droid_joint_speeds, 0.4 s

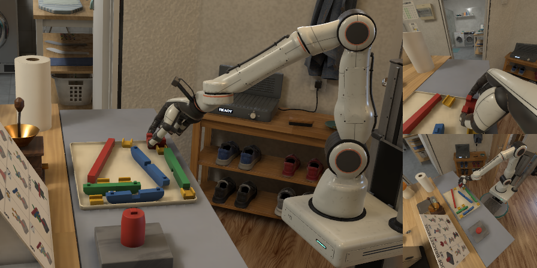R joints 33 -1 128 -81 31 138, 516 -381 38, 58 -16 -80, -26 -97 0, 30, tips 21 31 176, 21 102 178, 9 63 90, -14 60 80, -31 59 72. Torso joints 405. Base. Camera 1127 1222 709, -41 -84 -35, -91 41 7

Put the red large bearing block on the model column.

[-0.02, -0.12, -0.10, 0.37, 0.11, -0.47, 0.89, 0.000, 0.000, 0.000, 0.000, 0.000, 0.000, 0.000, 0.000, 0.000, 0.000, 0.000, 0.000, 0.000, 0.000, 0.000, 0.000, 0.000, 0.000, 0.000]
